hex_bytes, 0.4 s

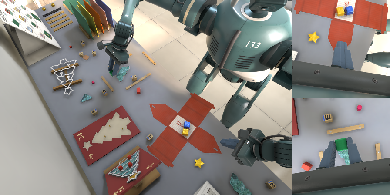R -204 735 583, -37 88 -30, -63 0 77, 25. L 238 705 218, -48 79 39, 64 1 77, 0. Base. Camera 816, -5 86 51, 100 6 0

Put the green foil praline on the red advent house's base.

82839A7D98907EE6FDC95800800800800800800FB3800800800
